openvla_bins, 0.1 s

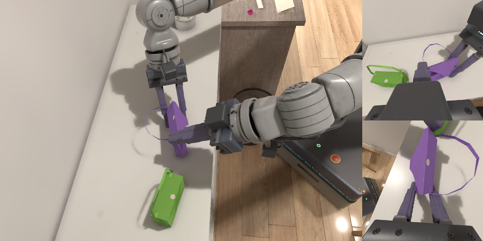R -12 0 647, 16 84 51, -98 18 0, 27. L -10 33 532, -75 20 63, 19 -84 50, 0. Camera 1615, -10 -53 -85

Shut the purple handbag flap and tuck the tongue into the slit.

128 128 128 128 128 128 83 130 126 131 127 129 123 0
